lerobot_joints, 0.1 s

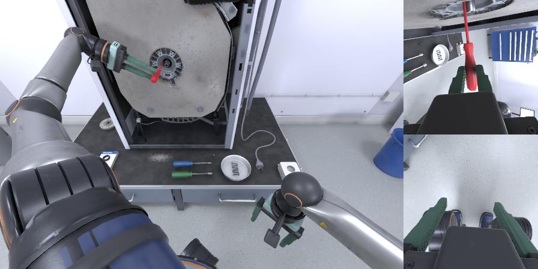R joints 65 6 -84 97 -114 95 -92, 345 39 222, 0 0 -100, 0 -100 0, 80. L joints -21 80 50 57 126 -94 14, 386 592 487, 65 -58 -49, 32 -38 87, 18. Torso joints 48. Head 45 44. Camera 98 58 753, 51 51 -69, 71 -71 0
{"right_j1.pos": 64.9, "right_j2.pos": 6.4, "right_j3.pos": -84.3, "right_j4.pos": 96.9, "right_j5.pos": -114.5, "right_j6.pos": 95.4, "right_j7.pos": -91.9, "right_grip.pos": 100, "left_j1.pos": -20.7, "left_j2.pos": 80.2, "left_j3.pos": 49.9, "left_j4.pos": 56.9, "left_j5.pos": 126.0, "left_j6.pos": -94.3, "left_j7.pos": 14.4, "left_grip.pos": 22, "t1.pos": 48.4, "pan.pos": 45.0, "tilt.pos": 44.0}

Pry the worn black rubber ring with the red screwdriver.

{"right_j1.pos": 64.9, "right_j2.pos": 6.4, "right_j3.pos": -84.3, "right_j4.pos": 97.0, "right_j5.pos": -114.5, "right_j6.pos": 95.4, "right_j7.pos": -91.9, "right_grip.pos": 100, "left_j1.pos": -20.6, "left_j2.pos": 80.1, "left_j3.pos": 50.2, "left_j4.pos": 57.0, "left_j5.pos": 125.9, "left_j6.pos": -94.3, "left_j7.pos": 14.4, "left_grip.pos": 0, "t1.pos": 48.5, "pan.pos": 45.0, "tilt.pos": 44.0}
